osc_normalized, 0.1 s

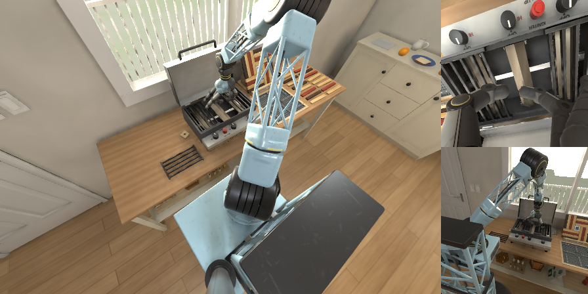R 623 -346 217, 1 -2 -100, 37 93 -1, 18, tips 0 -22 158, 30 124 157, 0 19 160, -30 124 157. Base. Camera -5 161 955, 42 -32 -85, -60 -80 0

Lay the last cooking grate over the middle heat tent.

[-0.028, 0.144, 0.005, -0.005, 0.008, -0.103, 0.76, 0.000, 0.000, 0.000, 0.000, 0.000, 0.000, 0.000, 0.000, 0.000, 0.000, 0.000, 0.000, 0.000, 0.000, 0.000]
